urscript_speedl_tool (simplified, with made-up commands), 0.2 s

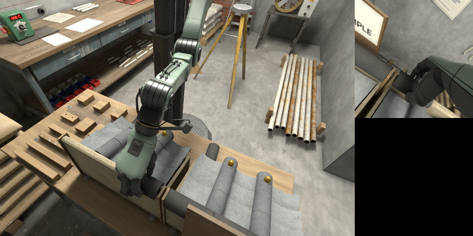R -84 532 250, -1 100 0, -48 -1 -88, 45, tips 20 23 149, 31 87 150, 9 87 150, -14 52 68. Base. Camera 788, 2 72 69, 100 -3 0

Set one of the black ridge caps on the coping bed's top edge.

speedl(in_tool([0.010, -0.002, 0.040, 0.00, 0.00, 0.00]), a=5)
rq_move(187)
set_thumb([0.000, 0.000, 0.000])
set_index([0.000, 0.000, 0.000])
set_middle([0.000, 0.000, 0.000])
set_ring([0.000, 0.000, 0.000])
set_base([0.000, 0.000, 0.00])
